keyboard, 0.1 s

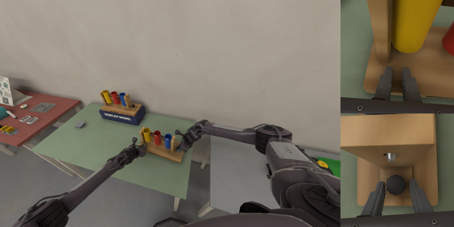R 64 734 434, -37 92 11, 27 0 96, 37. L -196 759 466, 25 64 73, 94 0 -33, 14. Base. Camera 798, 0 68 74, 100 0 0

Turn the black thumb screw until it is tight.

R> w1 q12
